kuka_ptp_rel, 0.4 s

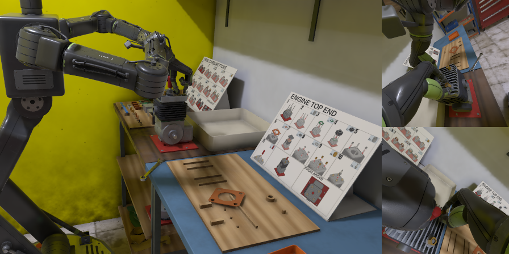R joints 75 25 -72 106 41 -88 70, 530 -31 239, 7 6 -100, 100 6 7, 3, tips 15 34 124, 16 60 126, 6 44 74, -10 40 66, -22 39 60. L joints 100 43 -105 105 113 -35 -22, 461 40 240, 0 -19 -98, -30 94 -18, 1, tips 15 -35 124, 16 -59 126, 6 -44 74, -10 -40 66, -21 -39 59. Torso joints 470. Base. Camera 113 -1225 559, 34 87 -35, 94 -35 4

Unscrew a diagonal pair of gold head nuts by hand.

R: PTP_REL {A1 -0.45, A2 4.52, A3 1.30, A4 -0.96, A5 8.55, A6 12.49, A7 -18.82}
R: GRIP(0.0)
R: SET_thumb({thumb_x 1.2, thumb_y 11.7, thumb_z -3.8})
R: SET_index({index_x 1.5, index_y -9.8, index_z -3.0})
R: SET_middle({middle_x -0.3, middle_y 0.0, middle_z -4.6})
R: SET_ring({ring_x 0.0, ring_y 0.0, ring_z -4.9})
R: SET_little({little_x 0.9, little_y 1.2, little_z -3.4})
L: PTP_REL {A1 12.00, A2 -2.72, A3 -13.84, A4 8.70, A5 -31.31, A6 8.22, A7 48.55}
L: GRIP(0.0)
L: SET_thumb({thumb_x 0.4, thumb_y -4.7, thumb_z -1.7})
L: SET_index({index_x 0.8, index_y 2.9, index_z -1.2})
L: SET_middle({middle_x 0.0, middle_y -0.1, middle_z -3.7})
L: SET_ring({ring_x 0.1, ring_y 0.0, ring_z -3.7})
L: SET_little({little_x 0.1, little_y 0.0, little_z -2.3})
